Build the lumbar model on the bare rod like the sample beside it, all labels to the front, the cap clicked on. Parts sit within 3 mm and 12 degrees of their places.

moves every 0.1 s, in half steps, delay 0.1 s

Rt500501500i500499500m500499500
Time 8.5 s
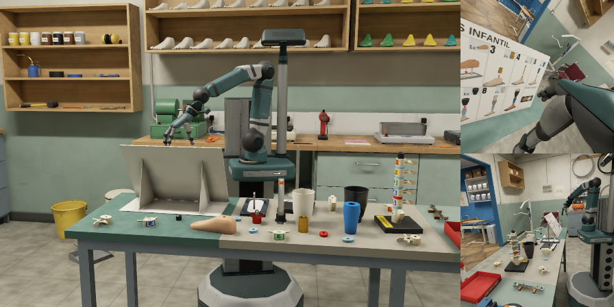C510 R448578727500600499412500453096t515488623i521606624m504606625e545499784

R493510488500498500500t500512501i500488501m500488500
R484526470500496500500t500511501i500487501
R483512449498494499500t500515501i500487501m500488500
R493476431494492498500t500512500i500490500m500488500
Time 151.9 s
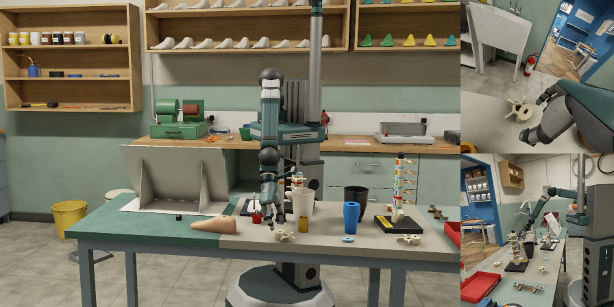C510 R542626601529595489450505414040t515509624i515585626m507544574e544508691

R512522474510492503500t500504500i500499500m499500500
R506528487504494501500t500509499i500492499m500500499
R501528496502498501500t500497500i500501500m500500501
R501526498i500501500m500500501
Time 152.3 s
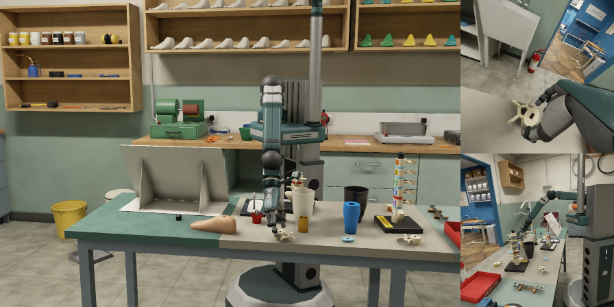C510 R544630597528596497455510411032t515515624i515581626m506544573e546516689

R500516500i500503500
hold
hold
hold
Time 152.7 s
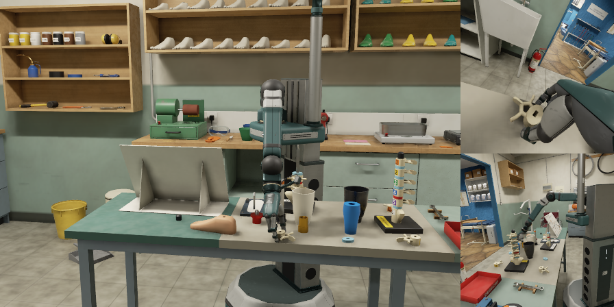C510 R545634597528596498455511411035t515512624i515582625m506544574e546519688

R498500499t500506500i500495500
hold
Ri500495500
Rt500504500i500495500
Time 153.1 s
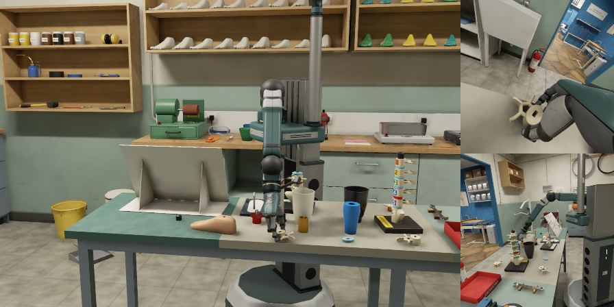C510 R544634597528596497455511411029t515517625i515578625m506544574e546520688

Rt500504500i500495500
Ri500495500
Rt499500500i500499500
Rt500504499i501495499m500500498
R500496500t500505499m500500497
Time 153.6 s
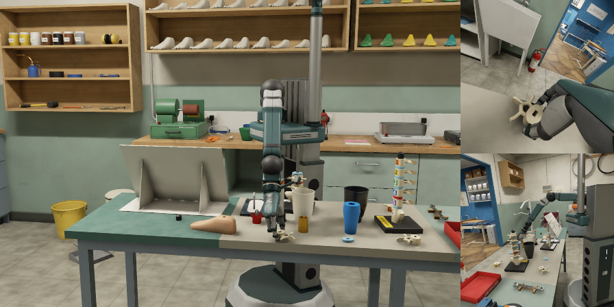C510 R544634597528596497455511411025t515518625i515574626m506544574e546520688

R500478500t500506499i500494499m500500497
R499456502m500500497
R494430515m500500497
R485412529500502500500t501506499m500500497
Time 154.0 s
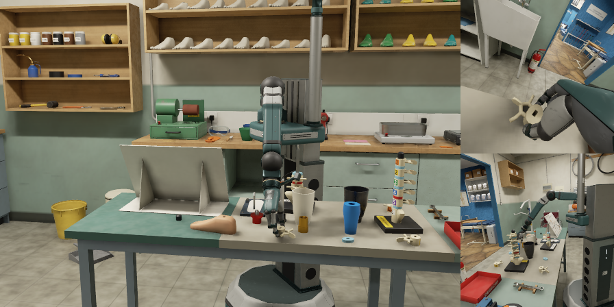C510 R544629597528596497455511411024t515519624i515573625m506544571e546516689

R480402542500504500500m500500497
R477400550500504500500
R476400554502504501500
R474400553502506501500
